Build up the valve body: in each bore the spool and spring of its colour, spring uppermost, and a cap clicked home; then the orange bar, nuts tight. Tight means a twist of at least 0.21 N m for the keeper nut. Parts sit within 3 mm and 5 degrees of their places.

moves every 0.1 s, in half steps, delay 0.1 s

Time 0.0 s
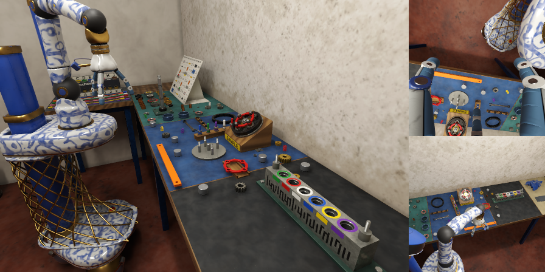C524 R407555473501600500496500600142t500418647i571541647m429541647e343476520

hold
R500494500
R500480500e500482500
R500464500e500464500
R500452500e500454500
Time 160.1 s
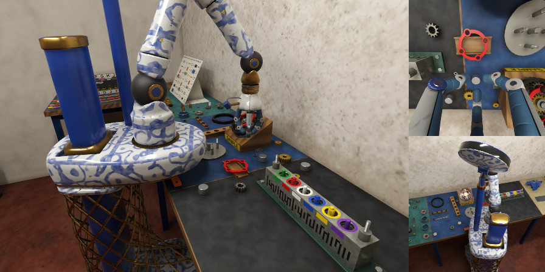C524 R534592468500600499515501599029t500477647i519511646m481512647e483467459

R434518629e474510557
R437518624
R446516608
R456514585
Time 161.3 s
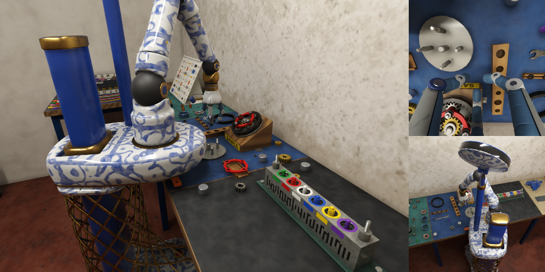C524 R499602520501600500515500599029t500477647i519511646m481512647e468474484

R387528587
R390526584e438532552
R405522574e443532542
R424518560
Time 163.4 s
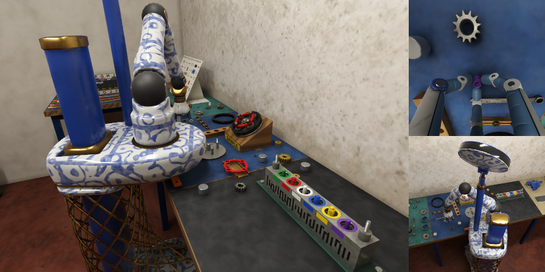C524 R465621547500600500515500599018t500483646i515508645m486508645e452491505

Rt500502501i499499502
Rt500499501i501501501m498501501
Rt500505498i494497497m505497497
Rt500508497i491494495m509494495
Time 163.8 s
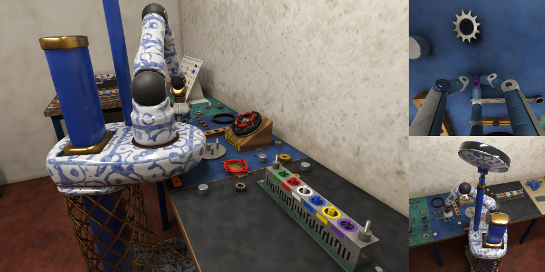C524 R465621547500600500515500599015t500484646i513508646m487508646e452491505

Rm509495496
hold
hold
Rt500506497
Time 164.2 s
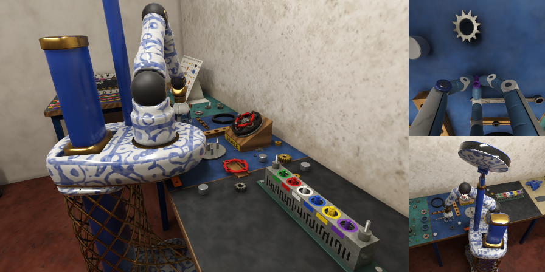C524 R465621547500600500515500599011t500486646i511507645m489507645e452491505

Ri492496496
hold
R500486500
R501462498i493496497m506496497
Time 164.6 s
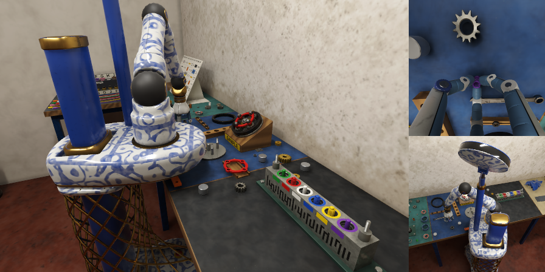C524 R465621547500600500515500599011t500486646i511507645m489507645e452490504

R513444489
R534438474i494496497
R563444451
R595456424t500505498
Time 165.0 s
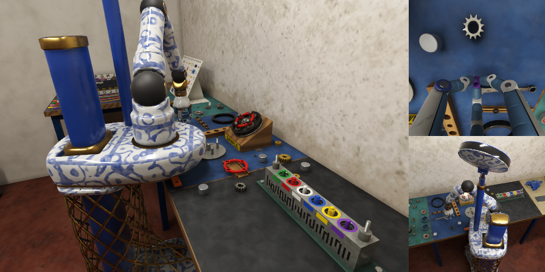C524 R470610543500600501515499599011t500486646i511507646m489507645e456481496

R619464404e558458445
R630466397
R625468399
R612472410
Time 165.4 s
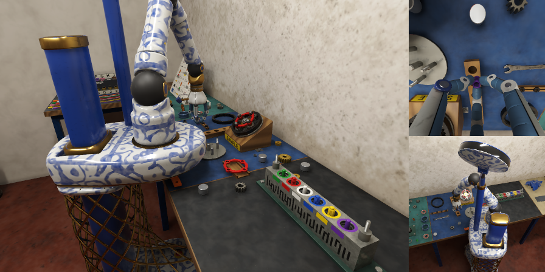C524 R494602524500600501515499599011t500486646i511507646m489507645e469473483

R591478425
R570482442498500499500
R551488458
R533492470
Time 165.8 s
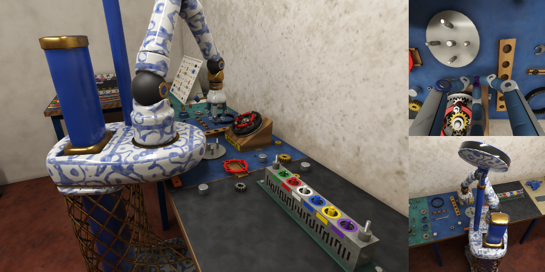C524 R512598509500600501515499599011t500486646i511507646m489507645e476471476

R525492461
R531490440
R546484407
R561478376e515484444
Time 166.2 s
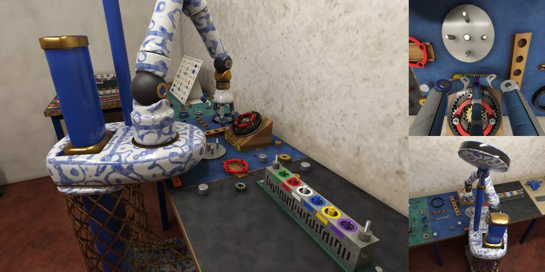C524 R519596499500600500515500599011t500486646i511507646m489507645e479468469

R569476355e517486438
R574474344e523490440
R576474342e528496443
R573476348e530500452
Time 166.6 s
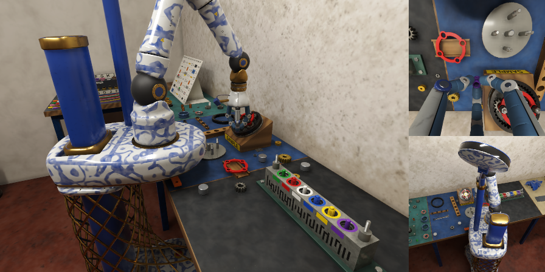C524 R533591468500600501515499599011t500486646i511507646m489507645e483466456

R564478364e531506461
R554482384e531508469
R541486410498500499500e527508476
R529490433e521508485
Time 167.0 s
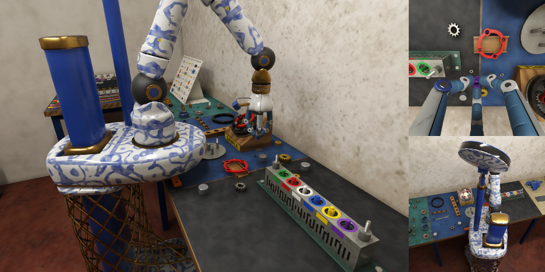C524 R545586441500600501515499599011t500486646i511507646m489507645e489467449

R521492452
R517494459
R519494453
R522494442
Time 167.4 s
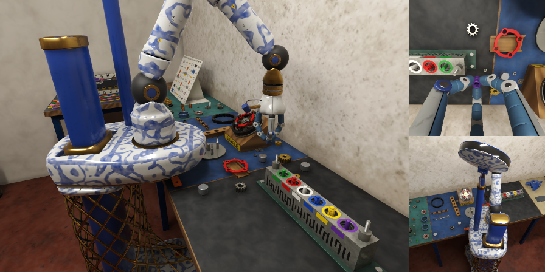C524 R550585430500600500515500599011t500486646i511507646m489507645e492468446

R522496442
R516498455
R515500459
R523500446
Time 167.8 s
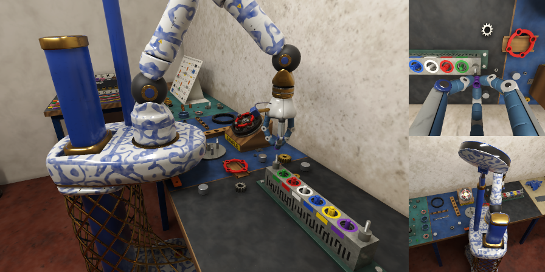C524 R554584420500600500515500599011t500486646i511507646m489507645e496470442

R534502412
R548504378
R557504352e567554437
R563506339e569566423
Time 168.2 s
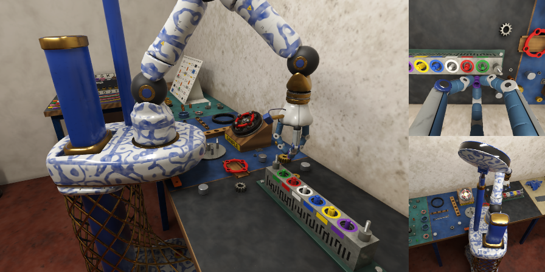C524 R562584399500600500515500599011t500486646i511507646m489507645e507478432

R560506340e563574414
R555504353e553578413
R546512378501500498500e542578422
R535524410t500506497i495495497
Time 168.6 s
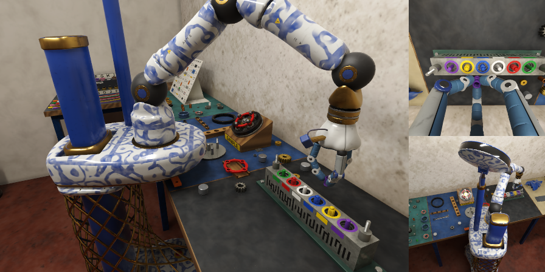C524 R573585367499600500515500599011t500486646i511507646m489507645e519494415

R523534440
R512536470
R505528491
R502514501
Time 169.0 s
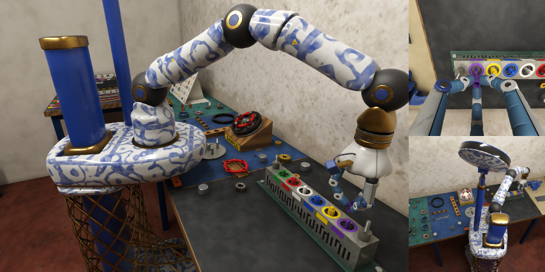C524 R577592356499600500515500599011t500486646i512506646m489507645e522503408

hold
hold
hold
hold
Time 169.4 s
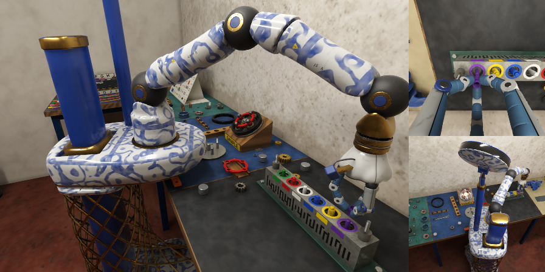C524 R578593357500600500515500599011t500486646i512506646m489507645e522503408

R498510501
R495522503
R498528501
R500524500
R500514500
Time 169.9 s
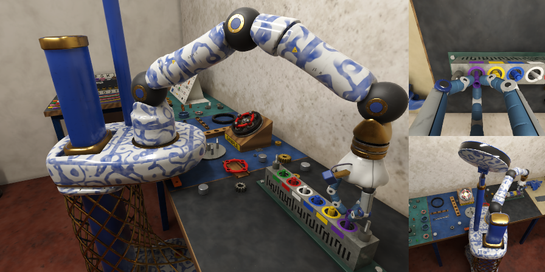C524 R577597357500600500515500599011t500486646i512506646m489507645e523504408

R498506501i494497497
hold
hold
R500510500
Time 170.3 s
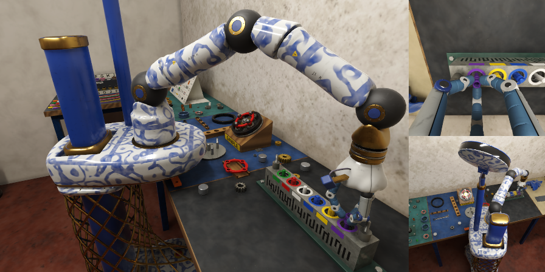C524 R577599357500600500515500599011t500486646i511507646m489507645e523504408

R500520500
R500522500
R500514500t500504498i496497498m505497498
R500506500t500501499i498499499m502499499
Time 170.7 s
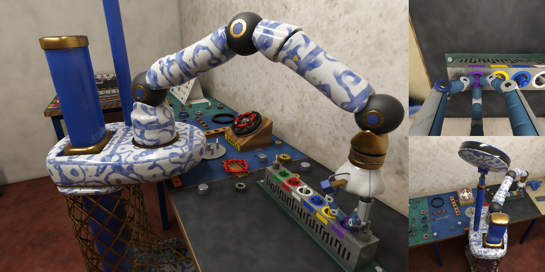C524 R577602357500600500515500599011t500486646i511507646m489507645e523506407

Rt500499500i501500500m499500500
R500502500t500498501i501501500m499500500
Rt500497501i502501500m498501500
Rt500496501i502501500m498501500
